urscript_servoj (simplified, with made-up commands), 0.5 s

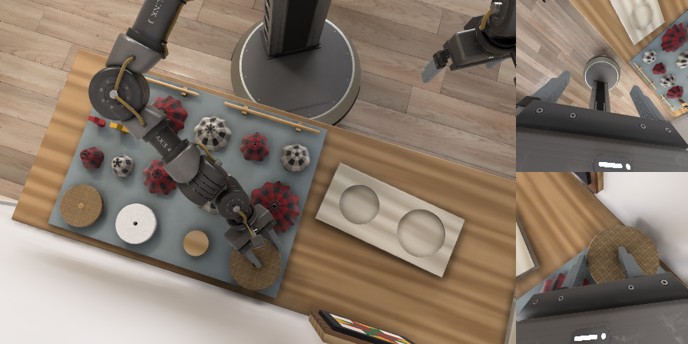R joints 66 47 -89 83 -25 -18 -102, 695 -308 70, 66 26 -71, 49 -86 14, 57. L joints 153 5 -138 112 -31 46 -166, 447 100 409, 0 0 -100, 0 -100 0, 110. Torso joints 813. Base. Camera 667 -325 1182, -15 4 -99, 23 97 0
right: servoj([1.1604, 0.8209, -1.5499, 1.4521, -0.4405, -0.3209, -1.7865])
right: rq_move(124)
left: servoj([2.6765, 0.0793, -2.4111, 1.9480, -0.5354, 0.8076, -2.8911])
left: rq_move(0)
set_torso([0.813])
set_base([0.000, 0.000, 0.0000])

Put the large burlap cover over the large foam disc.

right: servoj([1.1547, 0.8128, -1.5517, 1.4440, -0.4321, -0.3223, -1.7906])
right: rq_move(126)
set_base([0.000, 0.000, -0.0001])
